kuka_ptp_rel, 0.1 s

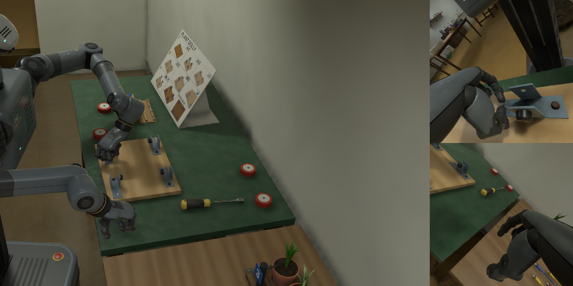R joints 101 118 -106 127 105 -43 -7, 491 -371 943, 1 0 -100, 87 49 0, 37, tips 17 9 123, 27 83 125, 6 44 75, -13 40 66. L joints 59 68 -62 125 117 -72 -70, 387 94 834, 1 0 -100, 67 74 0, 0, tips 17 -33 108, 25 -55 109, 6 -44 65, -13 -42 58. Torso joints 555. Base. Camera 644 -1416 2022, 7 81 -58, 100 -2 9

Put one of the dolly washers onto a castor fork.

R: GRIP(37.7)
L: PTP_REL {A1 0.01, A2 -0.04, A3 -0.03, A4 0.05, A5 -0.05, A6 0.04, A7 0.08}
L: GRIP(0.0)
